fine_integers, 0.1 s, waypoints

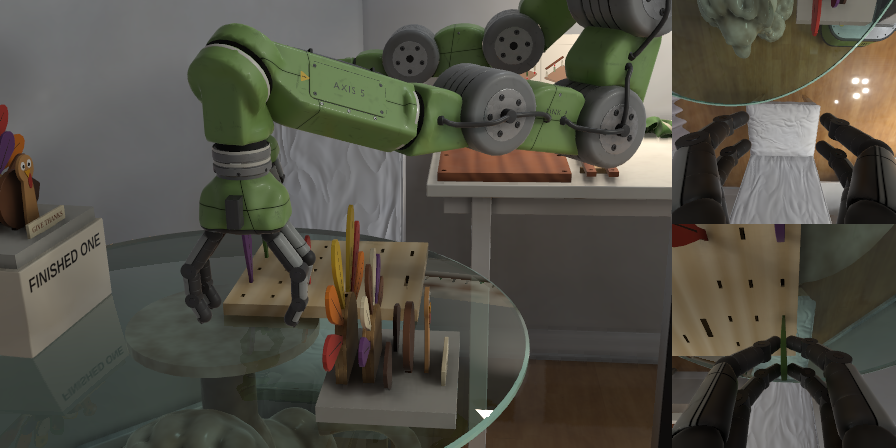R 673 -252 138, -3 -22 -97, 100 0 -3, 3, tips 18 -9 147, 18 9 147, -18 10 147, -18 -9 148. L 502 502 259, 0 0 -100, -100 0 0, 79, tips 18 48 147, 18 -47 147, -18 -47 147, -18 47 147. Base. Camera 267 1365 651, 15 -93 -32, -99 -15 -3
67337,-25231,13768,21150,21153,-2705,261,1842,-930,14710,1842,931,14719,-1842,952,14736,-1842,-891,14763,50245,50215,25933,-22178,22243,-99,7889,1845,4773,14703,1842,-4716,14665,-1842,-4739,14686,-1842,4740,14691,0,0,0

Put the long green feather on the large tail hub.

67384,-25220,13754,21170,21244,-2699,0,1842,438,14015,1842,-974,13721,-1842,-1051,13684,-1842,1208,13613,50252,50234,25921,-22176,22241,-95,7976,1845,4719,14702,1842,-4809,14649,-1842,-4774,14685,-1842,4712,14674,2,23,3
